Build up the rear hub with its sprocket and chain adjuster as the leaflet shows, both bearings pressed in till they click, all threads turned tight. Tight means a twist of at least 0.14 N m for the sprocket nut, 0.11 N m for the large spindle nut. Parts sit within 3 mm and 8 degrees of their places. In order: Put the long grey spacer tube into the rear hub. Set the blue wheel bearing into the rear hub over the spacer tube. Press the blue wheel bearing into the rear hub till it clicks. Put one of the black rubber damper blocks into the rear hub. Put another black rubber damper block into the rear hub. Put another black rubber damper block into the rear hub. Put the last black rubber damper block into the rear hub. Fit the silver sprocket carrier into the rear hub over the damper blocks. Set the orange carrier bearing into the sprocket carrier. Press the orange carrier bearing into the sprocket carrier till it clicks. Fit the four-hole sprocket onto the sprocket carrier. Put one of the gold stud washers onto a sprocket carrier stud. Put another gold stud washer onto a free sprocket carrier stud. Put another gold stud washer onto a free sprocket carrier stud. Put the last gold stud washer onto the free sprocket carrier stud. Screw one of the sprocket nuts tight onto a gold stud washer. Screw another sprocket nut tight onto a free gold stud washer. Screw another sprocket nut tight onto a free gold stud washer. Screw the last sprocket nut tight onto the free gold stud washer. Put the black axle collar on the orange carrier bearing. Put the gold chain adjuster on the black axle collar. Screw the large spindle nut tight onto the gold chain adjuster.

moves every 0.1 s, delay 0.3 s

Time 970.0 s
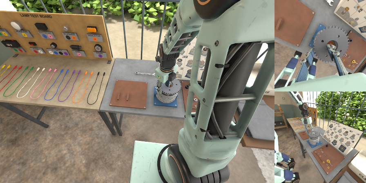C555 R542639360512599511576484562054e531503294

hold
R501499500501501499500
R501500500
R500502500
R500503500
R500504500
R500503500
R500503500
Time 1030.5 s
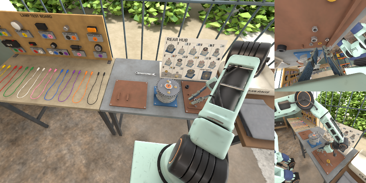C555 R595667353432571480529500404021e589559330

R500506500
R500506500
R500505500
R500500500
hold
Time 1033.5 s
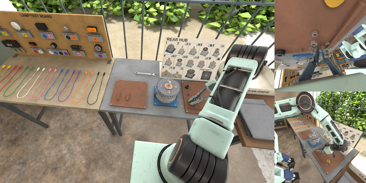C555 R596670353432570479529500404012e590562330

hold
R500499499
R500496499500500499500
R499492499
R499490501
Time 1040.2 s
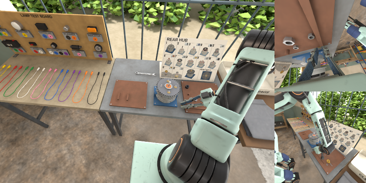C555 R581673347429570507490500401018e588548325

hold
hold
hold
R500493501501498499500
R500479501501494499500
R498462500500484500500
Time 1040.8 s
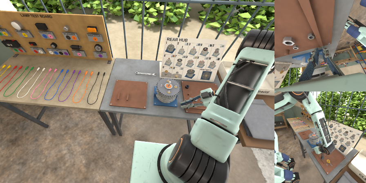C555 R581673347429570507490499400014e588548325

R496450500500472500500
R493443502500460500500
R490440503500453500500
R485443506499450500500
R480447510499448500500
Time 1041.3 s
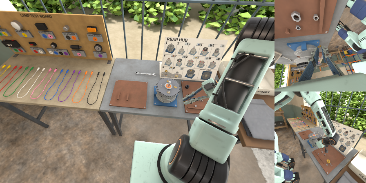C555 R579652347432571480529501404014e578538325

R473455514499447500500
R467462518499447500500
R461474523499448500500e445498509
R456485526500448500500e443501508
R452500528499448500500
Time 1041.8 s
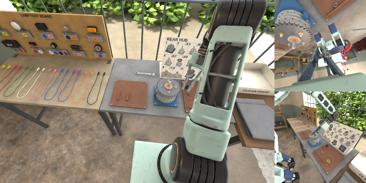C555 R568626354477571433595500467014e554531330

R452511529499451500500
R457521527500458500500
R464527523500465501500
R476526514500475501500
R488521508500485500500
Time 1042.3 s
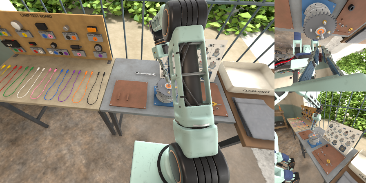C555 R544627369539570441584500555014e526535333

R497511503501494500500
R499504501501498501500
hold
hold
hold
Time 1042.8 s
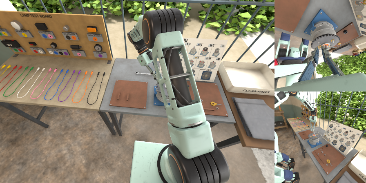C555 R537635373553570453567500575014e519539334

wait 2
R501500499
R503501498
R504503497
R504503496
R504503496
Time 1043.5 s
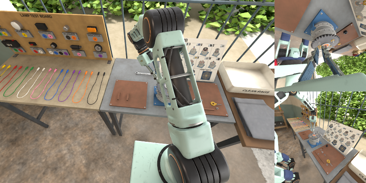C555 R537635373553571453566500575014e519539333

R504503497
R504503497
R504502497
R504502496
R502504498
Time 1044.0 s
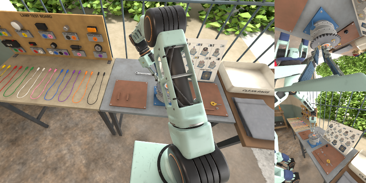C555 R539637371553571453566500575014e520537333

R500505500
R500506500
R500506500
R500506500
R500506500
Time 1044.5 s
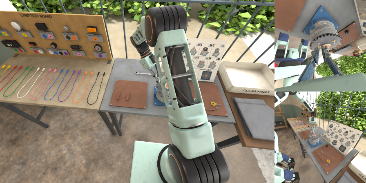C555 R540639370553571453566500575014e520537333

R499506500
R500504500
R500502501
hold
hold
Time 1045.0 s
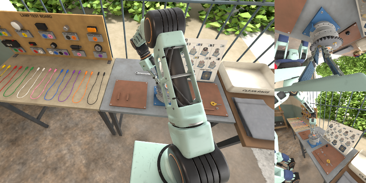C555 R540642370553571453566500575014e520539334

R500500500500500500507
hold
hold
R500500500
hold
hold
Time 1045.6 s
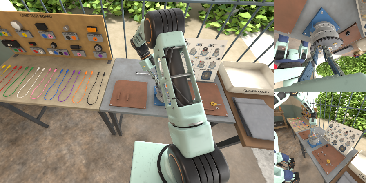C555 R540643370553571453566500575022e520540334

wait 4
R500489500
R501476500501500501503
R504462499504500504503
R511455498506499506500
R526456495507499509500
R541466493509499511500
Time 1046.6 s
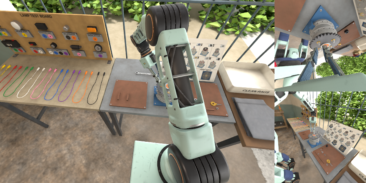C555 R541633370551573455566500575024e522532330

R552487492510498512500
R555506492510498512500
R554522492510498512500
R551531492511498513500
R547537493511498513500
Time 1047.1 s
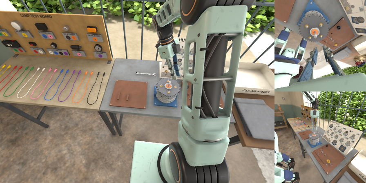C555 R563621367536588470564500577025e538512313

R543541494511498513500
R538546495510498513500
R533549496510498512500
R525548497509499510500
R517544498507499507500
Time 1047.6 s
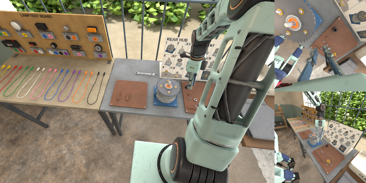C555 R586639363516598487561501579024e553511309

R509534499504499505500
R503523500503499503500
R501511500
hold
hold
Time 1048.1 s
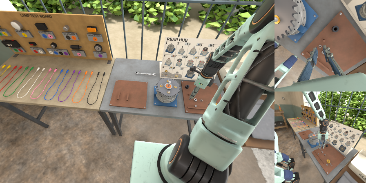C555 R596663361500600499559500580024e574522313

hold
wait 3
R499508499
R499516499
R500517499
R500512500
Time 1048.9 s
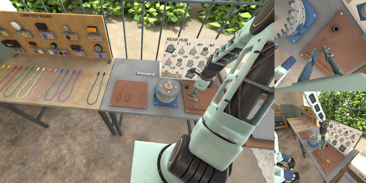C555 R596664361500600500559500581025e575523314

R500506500
R500502500
hold
R499500500500500500486
R500500500
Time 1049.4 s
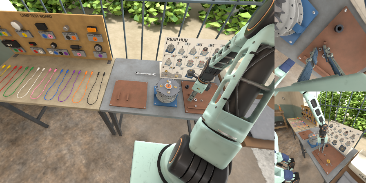C555 R596670361500600500559500581024e576526316

R500500500
hold
hold
R500500500500500500497
hold
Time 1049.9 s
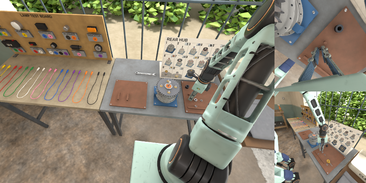C555 R596670361500600500559500581013e576526316

hold
R500488500500496500500
R499475500500490500500
R496460500500478500500
R491450501500466500500
R484447502500456500500
R475450503499451500500
R465458505499449500500
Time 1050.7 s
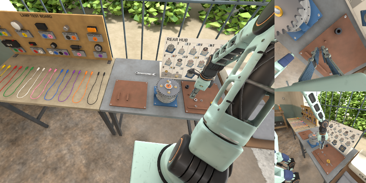C555 R594657361500600500538499592013e574517307

R456467507499450500500
R452481507499455501500
R453493507499462501500
R464502506500474501500
R477507504500485500500
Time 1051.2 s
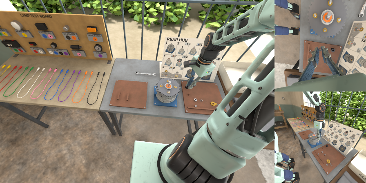C555 R577634364501600500452500588013e567508296

R489506502500493501500
hold
hold
hold
hold
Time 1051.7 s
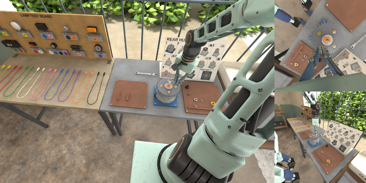C555 R563636366501600500424501565013e566509298

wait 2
R500502500
R501504501
R501505501
R501505502
R501505502
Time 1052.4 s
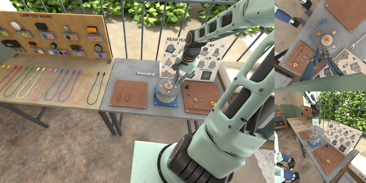C555 R563636366500600500424500565013e566509299

R501505501
R501506500
R500506500
R500506500
R500506500
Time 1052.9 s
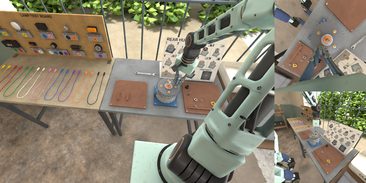C555 R564639367500600500424500565013e567511301

R500505500
R500500500
hold
hold
hold
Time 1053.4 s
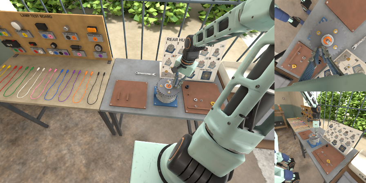C555 R564641367500600500424500565013e568511302

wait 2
R500500500500524500500
R500500500500548500500
R500500500500557500500
R500500500500558500500
R500500500500558499500
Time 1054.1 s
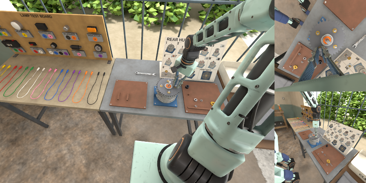C555 R564641367500600500442500582013e565510302

R499500500499559499500
R499500500500559500500
R499500500500558500500
R499500500500558500500
R499501501500558500500
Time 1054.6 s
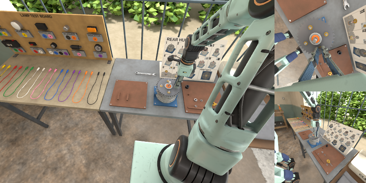C555 R564641367500600500545500589013e556509304

R499501501500559500500
R499501501500559500500
R499501501500558500500
R499501500500558500500
R499501500500558500500
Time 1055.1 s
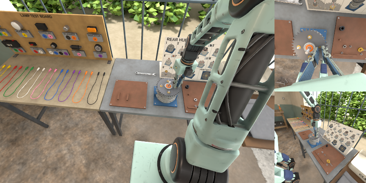C555 R564641367500600500600500500013e548509306

R499501500500559501500
R499501500500559501500
R499501500499558500500
R499501500499558500500
R499501500500558500500
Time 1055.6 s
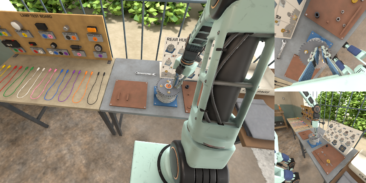C555 R564641367500600500547500412013e540509308

R499501500500558500500
R498501500499559500500
R498502500499559500500
R498502500499558500500
R498502500500558500500
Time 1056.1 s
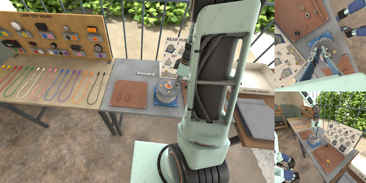C555 R564641367500600500453500412013e533511310

R498502500500554500500
R498502500499533500500
R498502500499512501500
hold
hold
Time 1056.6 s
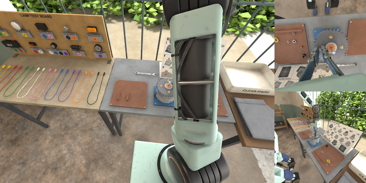C555 R564641367501600500400501505013e523514313

R500500500500500500500
hold
hold
hold
R500500500500500500509
